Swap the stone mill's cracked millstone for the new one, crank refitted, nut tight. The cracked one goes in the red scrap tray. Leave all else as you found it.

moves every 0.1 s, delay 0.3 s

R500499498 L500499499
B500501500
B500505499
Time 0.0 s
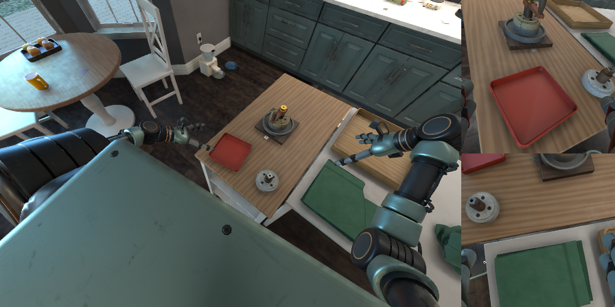C561 R604634332472590533576500566126t500425646i512574647m488574647e580610250 L470662366583550525538482409126t500575645i512426647m488426647e385592292 E532561

R500499499 B499511498
L499499499 B499518496
B499524495
B499529494
B498535493
B498539492
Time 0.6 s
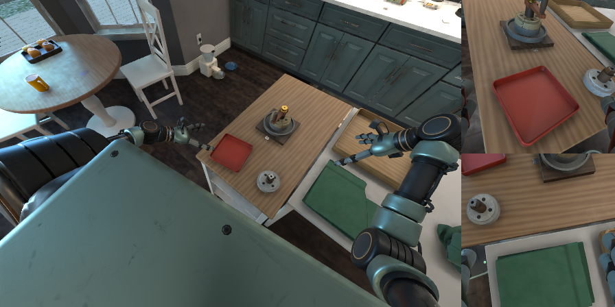C561 R603634332471590533576500566126t500425646i512574647m488574647e579610251 L469661367583550525538482409126t500575645i512426647m488426647e384592293 E532561

B498544491
B498548491
B498554490
B498558489
B498560488
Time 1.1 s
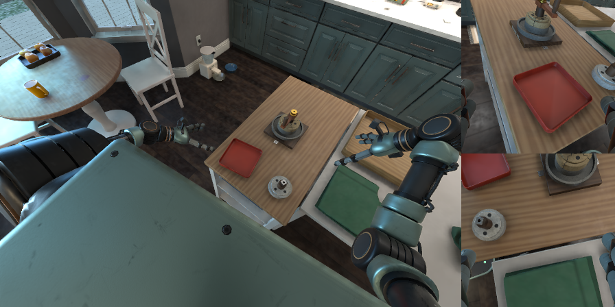C561 R604634332472590533576500566126t500425646i512574647m488574647e578610251 L470662366583550525538482409126t500575645i512426647m488426647e383592294 E532561

B497566486
B497568486
B497569486
B498572486
B497574485
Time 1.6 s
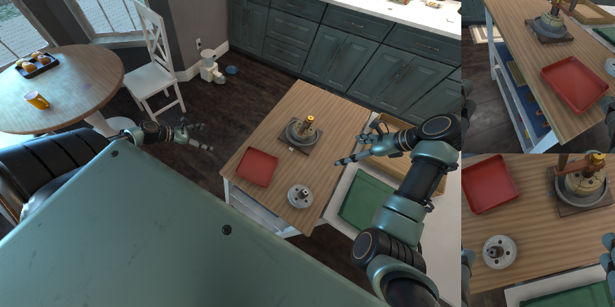C561 R604634332472590533576500566126t500425646i512574647m488574647e580610250 L469662366583550525538482409126t500575645i512426647m488426647e385592293 E532561

B497576485
B497577484
B497577485
B497577485
B497576485
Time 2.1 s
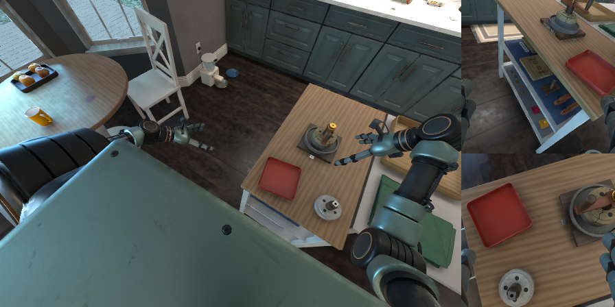C561 R604634332472590533576500566126t500425646i512574647m488574647e577610252 L470662366583550525538482409126t500575645i512426647m488426647e382592295 E532561

B498575484
B498575485
B497572485
B497570486
B497570486
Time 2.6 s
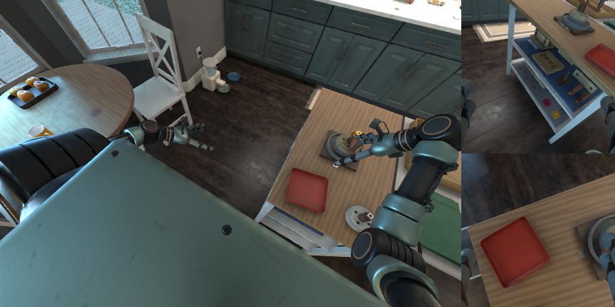C561 R604634332472590533576500566126t500425646i512574647m488574647e581610250 L470662366583550525538482409126t500575645i512426647m488426647e386592292 E532561

B498565487
B497563487
B497559488
B498555489
B498551490
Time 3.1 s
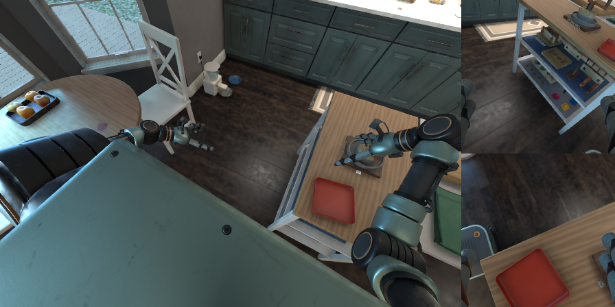C561 R604634332472590533576500566126t500425646i512574647m488574647e578610251 L470662366583550525538482409126t500575645i512426647m488426647e384592294 E532561

B498546491
B498541492
B499536493
B499530494
B499525495
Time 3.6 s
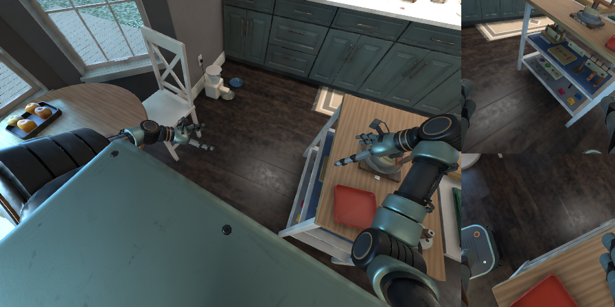C561 R604634332472590533576500566126t500425646i512574647m488574647e581610250 L470662366583550525538482409126t500575645i512426647m488426647e386592292 E532561

B499519496
B499514497
B499508498
B501504499
B505503497
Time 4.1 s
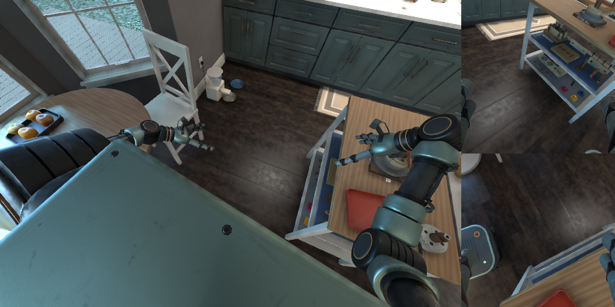C561 R604634332472590533576500566126t500425646i512574647m488574647e581610249 L470662366583550525538482409126t500575645i512426647m488426647e386592292 E532561

B511506492
B518510487
B525515482
B531519477
B537522473
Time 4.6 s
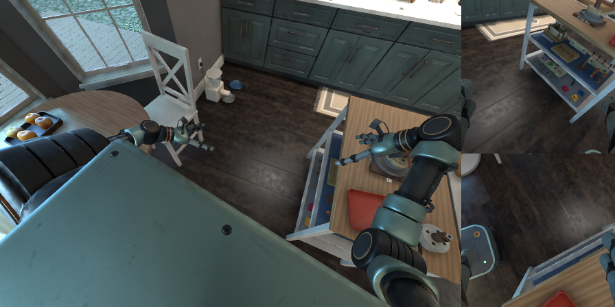C561 R604633332472590533576500566126t500425646i512574647m488574647e581610251 L470661367583550525538482409126t500575645i512426647m488426647e386593294 E532561

B542524470
B548527466
B552529463
B557532459
B560533457
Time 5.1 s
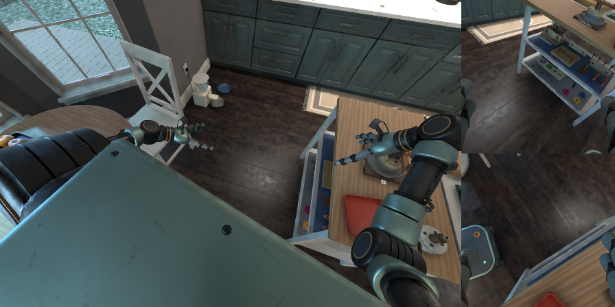C561 R604634332472590533576500566126t500425646i512574647m488574647e581610251 L470662367583550525538482409126t500575645i512426647m488426647e386593293 E532561

B561534456
B564535454
B567537452
B565536454
B565536453
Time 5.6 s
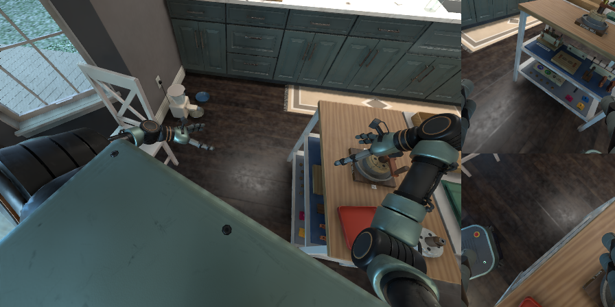C561 R604634332472590533576500566126t500425646i512574647m488574647e581610253 L470662366583550525538482409126t500575645i512426647m488426647e387593298 E532561

B565535454
B563535455
B559533458
B556531459
B553529462
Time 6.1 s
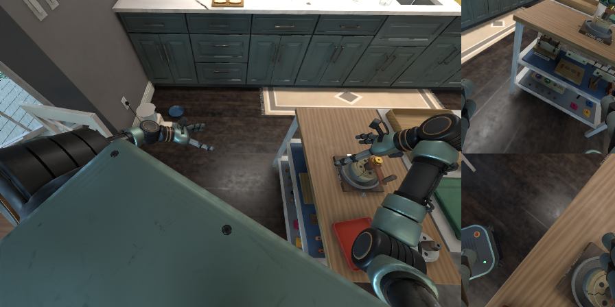C561 R604634332472590533576500566126t500425646i512574647m488574647e581610252 L470662366583550525538482409126t500575645i512426647m488426647e387592297 E532561

B549527465
B543525469
B537522473
B532519476
B526515481
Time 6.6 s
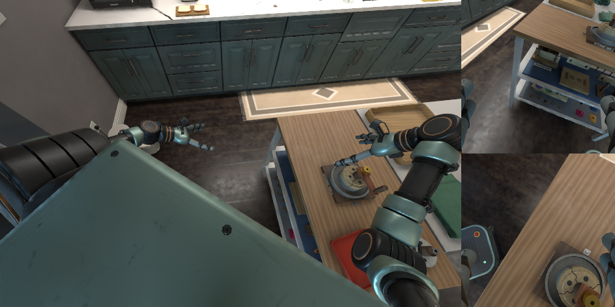C561 R604634331472590533576500566126t500425646i512574647m488574647e581610249 L470662366583550525538482409126t500575645i512426647m488426647e385592292 E532561

B519511486
B513507491
B506504495
hold
hold
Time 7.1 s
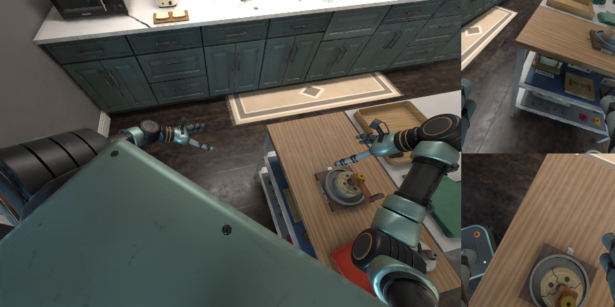C561 R604634331472590533576500566126t500425646i512574647m488574647e580610248 L470662365583550525538482409126t500575645i512426647m488426647e385592291 E532561

hold
hold
hold
hold
hold
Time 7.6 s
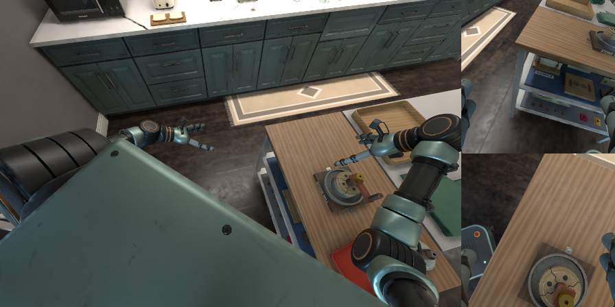C561 R604633332472590533576500566126t500425646i512574647m488574647e581610251 L470662366583550525538482409126t500575645i512426647m488426647e386592293 E532561

hold
hold
hold
E495499
E477497
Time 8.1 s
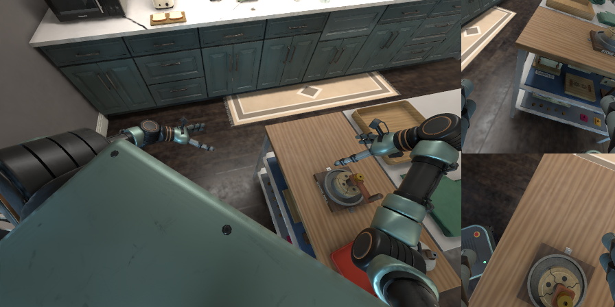C561 R604634332472590533576500566126t500425646i512574647m488574647e580610250 L470662366583550525538482409126t500575645i512426647m488426647e385592292 E532561

E447493
E412488
E382483
E362480
E354479
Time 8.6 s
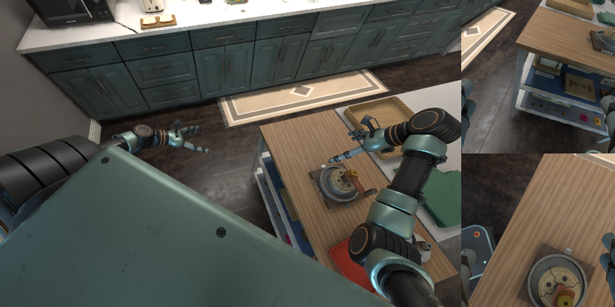C560 R596634340469590531570500571126t500425646i512574647m488574647e579610256 L460662364581550532545482413126t500575645i512426647m488426647e382593283 E527560

E360480
E379483
E409488
E446493
hold
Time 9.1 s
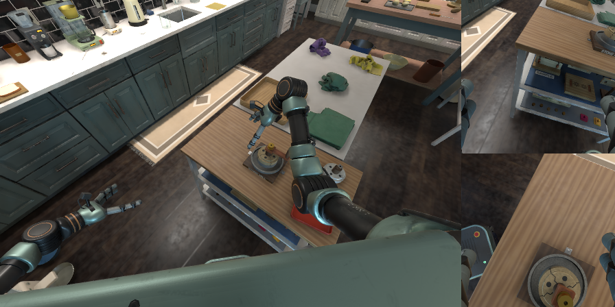C555 R510635378457590504510500600126t500425646i512574647m488574647e549611302 L389663310543550575590482461126t500575645i512426647m488426647e378594199 E488555

hold
hold
hold
hold
hold
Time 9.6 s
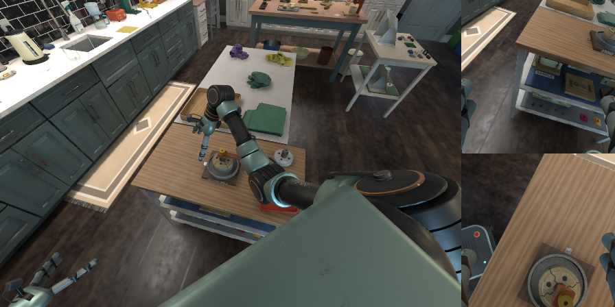C552 R465636374458590491478500598126t500425646i512574647m488574647e526612314 L371664272517550585598482491126t500575645i512426647m488426647e396594163 E470552

R506500502499509499500t500505500i500495500m500495500
R512501505498519499500t500512500i500488500m500488500
R518502507497531498500
R521502508496540499500t500510499i500490499m500490499
R521502508496547501500t500507500i500489500m500489500
R520503508496549503500t500506500i500489500m500489500
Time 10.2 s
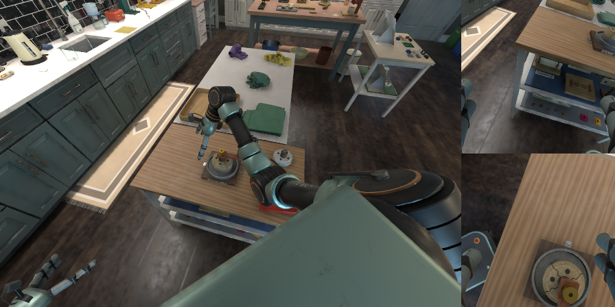C552 R467636375458591496495502600115t500433646i512565647m488565647e527613314 L371664272517550585598482491126t500575645i512426647m488426647e396594162 E470552

R518503507496549505500t500506500i500488500m500488500
R518502507497548507500t500506500i500489500m500489500
R518502507498548509500t500507500i500488500m500488500
R519503508499547512500t500508500i500488500m500488500
R519503508499543513500t500509500i500488500m500488500
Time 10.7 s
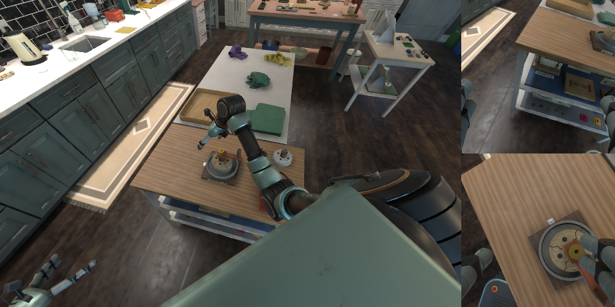C552 R478638381464589527576512564085t500445646i512547647m488547647e535621304 L371664272517550585598482491126t500575645i512426647m488426647e396595163 E470552

R518503507500537512500t500509500i500489500m500489500
R515502506501528510500t500509500i500495500m500495500
R511501505501519507500t500509500i500496500m500496500
R507500503500509504500t500511500
Rt500507499i500492499m500492499
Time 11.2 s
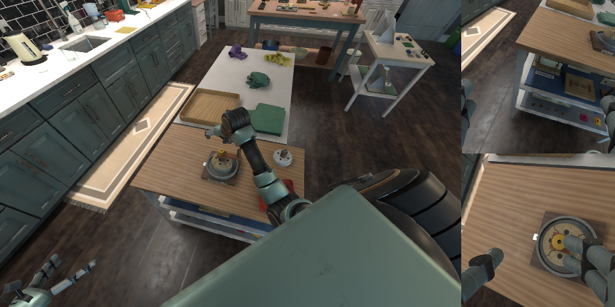C552 R486640385473583549595531500057t500457646i512532647m488532647e539625295 L371664272517550585598482491126t500575645i512426647m488426647e396595163 E470552

Rt500502500i500499500m500499500
Rt500506499i500497499m500497499
Rt500502500i500503500m500503500
hold
R502499499
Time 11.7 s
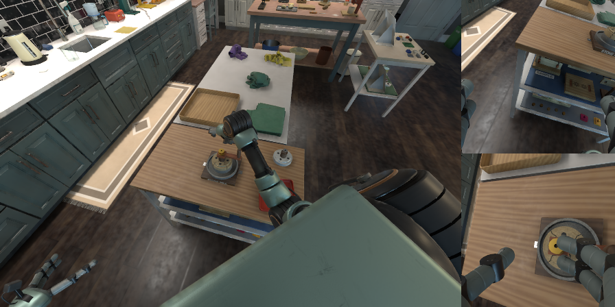C552 R488640386474582551594534492043t500467645i512528646m488528646e540625295 L371664272517550585598482491126t500575645i512426647m488426647e396595163 E470552

R503499499
hold
hold
R501499499
hold
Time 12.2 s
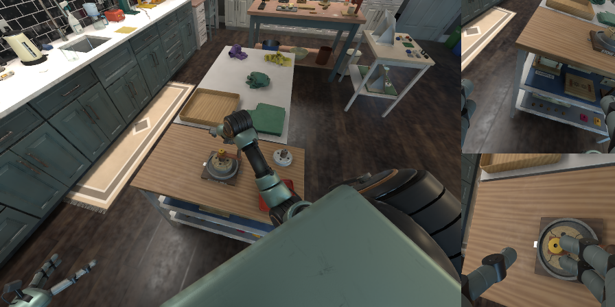C552 R488640386474582551594534492043t500469645i512530646m488530646e541625295 L371664272517550585598482491126t500575645i512426647m488426647e396595163 E470552

R500503501497503500500
R500511503490509500500
R498518506481516500500
R497524509473524499500
R497525510471528498500
R497524509473528495500
R498522507477525494500
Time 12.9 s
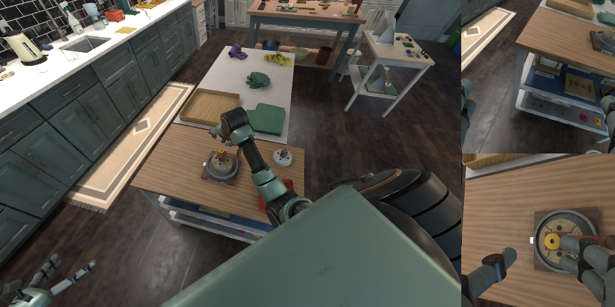C552 R488644387480589542592532476044t500469645i512530646m488530646e536623300 L370664272517550585598482491126t500575645i512426647m488426647e396595163 E470552

R499518505483519495500
R500514502489513496500
R501508501495507498500
R501502500498502499500
hold
